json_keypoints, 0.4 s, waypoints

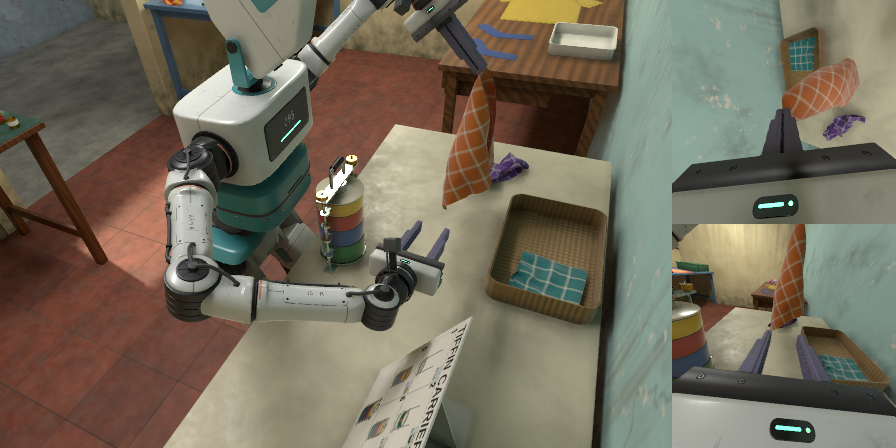R 525 -126 192, 9 98 -17, 100 -10 0, 47. L 540 129 440, 68 -1 -73, -73 2 -68, 2. Base. Camera 661 -837 855, -33 67 -66, 92 39 -6
{"right": {"points": [514.0, -243.7, 212.5, 491.9, -122.9, 191.6, 558.7, -129.3, 191.6]}, "left": {"points": [458.8, 131.0, 528.0, 532.4, 129.6, 432.6, 548.5, 129.1, 447.6]}, "base": [0.0, 0.0, 0.000]}

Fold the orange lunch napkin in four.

{"right": {"points": [514.1, -243.4, 213.1, 492.1, -122.7, 191.7, 558.9, -129.1, 191.7]}, "left": {"points": [438.2, 132.9, 502.5, 534.8, 130.2, 430.7, 545.3, 129.8, 447.6]}}
